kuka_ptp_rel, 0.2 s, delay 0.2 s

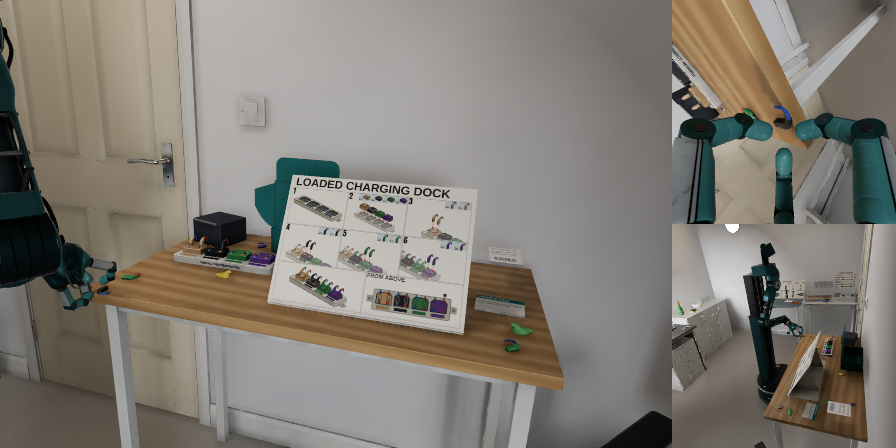R joints -67 -36 118 -71 -93 -41, 307 38 20, 70 8 -71, -45 82 -35, 27, tips 0 -22 136, 19 11 137, -19 11 136. Torso joints 691. Base. Camera -416 -767 446, 91 31 -27, 33 -94 3

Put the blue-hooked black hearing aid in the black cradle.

PTP_REL {A1 3.74, A2 0.85, A3 -2.54, A4 -0.69, A5 4.50, A6 0.35}
GRIP(22.3)
SET_thumb({thumb_x 0.0, thumb_y -0.8, thumb_z 0.0})
SET_index({index_x -0.1, index_y -0.1, index_z 0.9})
SET_middle({middle_x 0.1, middle_y 1.0, middle_z 0.0})
